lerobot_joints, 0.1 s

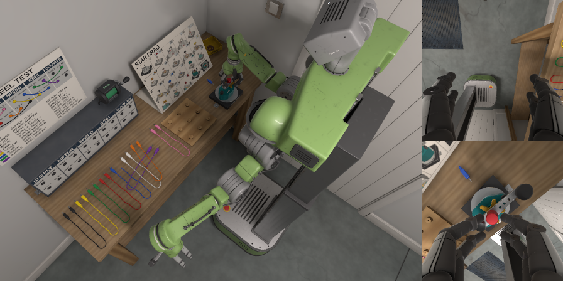R joints 2 -29 77 60 128 138 -102, 451 -207 128, 0 0 -100, -67 -74 0, 28, tips 19 -22 147, 18 22 146, -18 22 146, -18 -21 146. L joints 80 -20 64 72 111 158 -148, 151 567 152, 1 -1 -100, 100 0 1, 126, tips 18 74 147, 18 -74 147, -18 -74 147, -18 74 147. Torso joints 788. Base. Camera -26 639 1309, 26 -39 -88, -79 -62 4
{"right_j1.pos": 1.7, "right_j2.pos": -28.8, "right_j3.pos": 76.8, "right_j4.pos": 59.8, "right_j5.pos": 128.0, "right_j6.pos": 137.6, "right_j7.pos": -101.5, "right_grip.pos": 22, "right_thumb_x.pos": 18.5, "right_thumb_y.pos": -22.0, "right_thumb_z.pos": 146.6, "right_index_x.pos": 18.4, "right_index_y.pos": 21.8, "right_index_z.pos": 146.4, "right_middle_x.pos": -18.4, "right_middle_y.pos": 21.7, "right_middle_z.pos": 146.5, "right_ring_x.pos": -18.4, "right_ring_y.pos": -21.4, "right_ring_z.pos": 146.5, "left_j1.pos": 79.7, "left_j2.pos": -19.8, "left_j3.pos": 64.2, "left_j4.pos": 71.9, "left_j5.pos": 111.5, "left_j6.pos": 158.4, "left_j7.pos": -148.4, "left_grip.pos": 100, "left_thumb_x.pos": 18.4, "left_thumb_y.pos": 74.0, "left_thumb_z.pos": 146.6, "left_index_x.pos": 18.4, "left_index_y.pos": -74.1, "left_index_z.pos": 146.5, "left_middle_x.pos": -18.4, "left_middle_y.pos": -74.1, "left_middle_z.pos": 146.5, "left_ring_x.pos": -18.4, "left_ring_y.pos": 74.1, "left_ring_z.pos": 146.5, "t1.pos": 787.5, "forward.pos": 0.0, "left.pos": 0.0, "turn_left.pos": 0.0}

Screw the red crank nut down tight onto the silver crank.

{"right_j1.pos": 2.8, "right_j2.pos": -32.1, "right_j3.pos": 82.3, "right_j4.pos": 55.5, "right_j5.pos": 130.3, "right_j6.pos": 134.2, "right_j7.pos": -130.2, "right_grip.pos": 16, "right_thumb_x.pos": 18.5, "right_thumb_y.pos": -17.0, "right_thumb_z.pos": 146.6, "right_index_x.pos": 18.4, "right_index_y.pos": 16.8, "right_index_z.pos": 146.4, "right_middle_x.pos": -18.4, "right_middle_y.pos": 16.7, "right_middle_z.pos": 146.5, "right_ring_x.pos": -18.4, "right_ring_y.pos": -16.4, "right_ring_z.pos": 146.5, "left_j1.pos": 79.6, "left_j2.pos": -19.8, "left_j3.pos": 64.2, "left_j4.pos": 71.9, "left_j5.pos": 111.5, "left_j6.pos": 158.4, "left_j7.pos": -148.4, "left_grip.pos": 100, "left_thumb_x.pos": 18.4, "left_thumb_y.pos": 74.0, "left_thumb_z.pos": 146.6, "left_index_x.pos": 18.4, "left_index_y.pos": -74.1, "left_index_z.pos": 146.5, "left_middle_x.pos": -18.4, "left_middle_y.pos": -74.1, "left_middle_z.pos": 146.5, "left_ring_x.pos": -18.4, "left_ring_y.pos": 74.1, "left_ring_z.pos": 146.5, "t1.pos": 787.5, "forward.pos": 0.0, "left.pos": 0.0, "turn_left.pos": 0.0}
